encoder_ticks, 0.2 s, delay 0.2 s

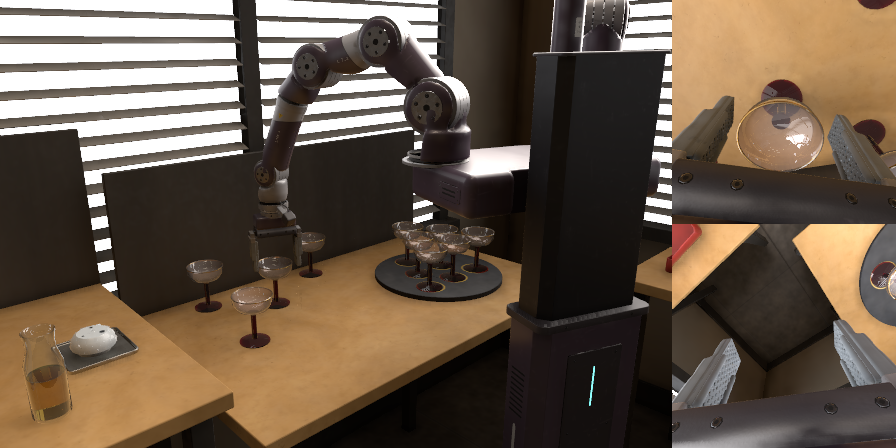R joints 40 9 19 113 0 40 -34, 313 -401 377, 0 -1 -100, 9 100 -1, 94. L joints 41 42 51 64 0 23 -42, 362 448 120, -1 0 -100, 3 100 0, 94. Torso joints 841. Base. Camera -914 740 597, 91 -32 -28, -34 -94 -2
2503,2149,2260,3328,2044,2501,1656,94,2512,2521,2633,2779,2047,2311,1569,94,841,0,0,2048

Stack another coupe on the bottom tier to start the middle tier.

2504,2148,2260,3329,2044,2500,1656,94,2484,2591,2598,2718,2048,2334,1596,94,841,0,0,2048
